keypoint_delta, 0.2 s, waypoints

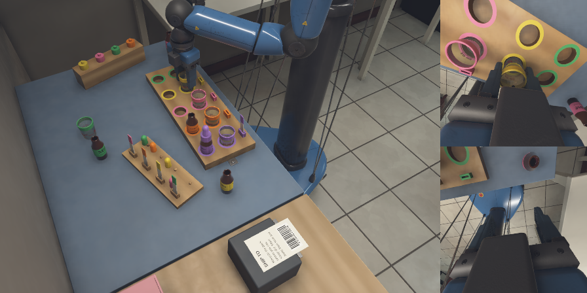R -86 648 1097, 0 100 0, -49 0 87, 75. L -107 731 870, 0 100 -1, -70 1 72, 43. Base. Camera 792, 0 77 63, 100 0 0

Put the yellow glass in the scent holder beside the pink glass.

R501500500497501500498500500 L500509499503500498496501506 B500500500
